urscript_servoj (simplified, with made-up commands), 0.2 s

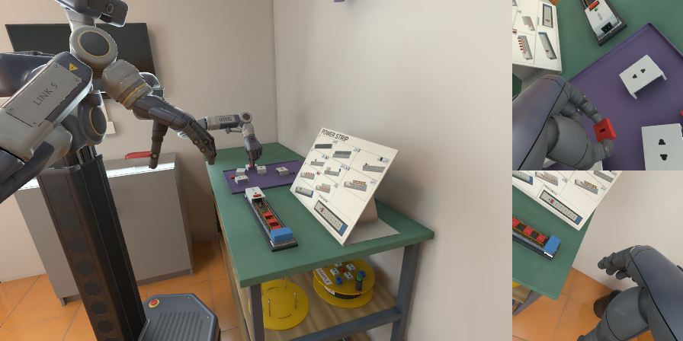R joints 85 81 -42 134 94 -100 35, 321 -260 313, 0 0 -100, 98 17 0, 96, tips 15 -12 123, 21 106 124, 4 106 125, -13 107 122, -28 104 102. L joints 76 66 -75 59 99 -90 -91, 443 451 72, 0 0 -100, -33 95 0, 11, tips 15 -29 124, 15 -65 125, 7 -45 62, -10 -42 56, -22 -42 51. Torso joints 559. Base. Camera 484 -765 454, -2 95 -33, 100 0 -6
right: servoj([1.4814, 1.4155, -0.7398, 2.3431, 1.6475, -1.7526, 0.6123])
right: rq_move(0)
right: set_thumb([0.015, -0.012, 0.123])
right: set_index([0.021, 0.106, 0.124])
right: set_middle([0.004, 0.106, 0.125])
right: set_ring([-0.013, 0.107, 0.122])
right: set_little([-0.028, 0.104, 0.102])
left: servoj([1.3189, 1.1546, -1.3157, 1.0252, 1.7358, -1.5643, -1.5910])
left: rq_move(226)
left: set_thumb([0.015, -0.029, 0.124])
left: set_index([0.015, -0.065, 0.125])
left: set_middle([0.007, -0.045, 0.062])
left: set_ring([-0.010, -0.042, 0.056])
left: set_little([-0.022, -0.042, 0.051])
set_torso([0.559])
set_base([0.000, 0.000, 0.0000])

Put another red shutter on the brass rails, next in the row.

right: servoj([1.4825, 1.4124, -0.7428, 2.3449, 1.6442, -1.7517, 0.6111])
left: servoj([1.2880, 1.0756, -1.1577, 1.0254, 1.5869, -1.6448, -1.5839])
left: rq_move(255)
left: set_thumb([0.016, -0.042, 0.121])
left: set_index([0.017, -0.052, 0.122])
left: set_ring([-0.011, -0.042, 0.056])
left: set_little([-0.021, -0.042, 0.051])
set_torso([0.560])
set_base([0.000, 0.000, 0.0002])
